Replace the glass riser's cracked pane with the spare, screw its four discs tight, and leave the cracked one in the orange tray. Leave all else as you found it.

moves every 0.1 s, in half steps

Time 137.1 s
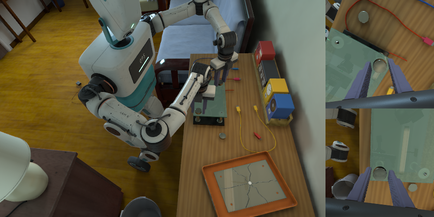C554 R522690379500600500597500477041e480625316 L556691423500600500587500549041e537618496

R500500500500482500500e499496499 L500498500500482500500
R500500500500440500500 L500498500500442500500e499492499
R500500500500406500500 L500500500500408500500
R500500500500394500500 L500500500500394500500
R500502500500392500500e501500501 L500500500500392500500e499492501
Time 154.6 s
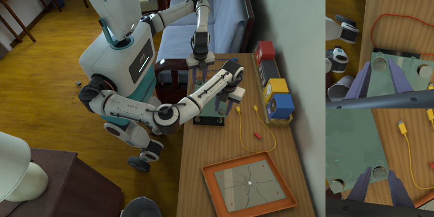C554 R549689376500600500583500445041e489627332 L528689427500600500599500516041e535618502

R499502499
R500502500500476500500e500494500 L499502501500476500500e499492501
R500502500500432500500 L499502501500432500500
R500500500500402500500 L500500500500402500500
R500502500500394500500 L500500500500394500500e499492499
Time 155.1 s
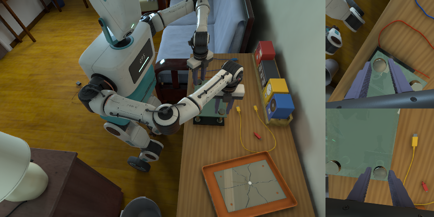C554 R549689376500600500600500494041e489627331 L528689427500600500577500564041e535616502

R501500501500392500500 L500500500500394500500
R500500500500390500500e500492500 L500500500500392500500
R500500500500390500500 L500500500499392501500e497490503
R500500500500392500500 L500500500499392501500
R500500500500392500500 L500500500500392500500
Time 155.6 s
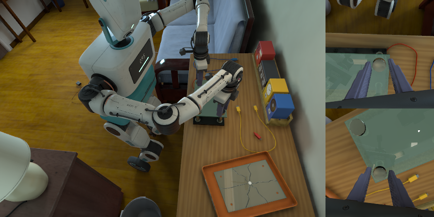C554 R549689376501600500565500576041e489626331 L528689427500600500496500600041e534614502

R500502500500392500500 L500502500500392500500
R500500500500392500500 L500500500500392500500e499492499
R500500500499392501500 L500500500500392500500
R500500500499392499500 L500500500500392500500
R500502500500392500500e499496499 L500500500500392500500e499492499
